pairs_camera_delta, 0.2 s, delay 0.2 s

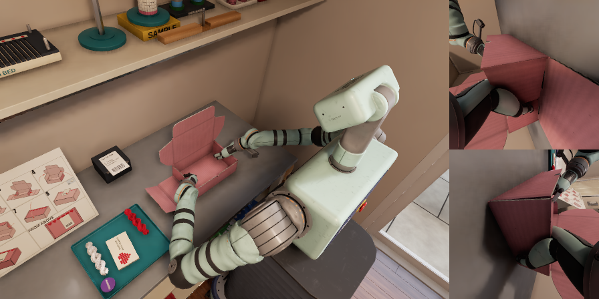R -14 23 1335, -38 10 92, -83 41 -39, 16, tips 11 35 103, 17 62 105, 4 65 105. L -179 134 1204, -63 2 78, -67 49 -55, 0, tips 12 -34 105, 21 -44 105, 1 -44 106. Base. Camera 1017, 10 -67 -73

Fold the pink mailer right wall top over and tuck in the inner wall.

R: position x=-2 y=-5 z=-2 rotation rx=+1.4 ry=-1.3 rz=+0.6 grip=+27 thumb thumb_x=+3 thumb_y=-26 thumb_z=+0 index index_x=+0 index_y=+1 index_z=+0 middle middle_x=+0 middle_y=+0 middle_z=+0 | L: position x=-5 y=+6 z=+8 rotation rx=+1.9 ry=-1.1 rz=+1.7 thumb thumb_x=+4 thumb_y=-29 thumb_z=-14 index index_x=-5 index_y=+14 index_z=-6 middle middle_x=+3 middle_y=+11 middle_z=-6 | base forward=+0 left=+0 turn_left=+0.0
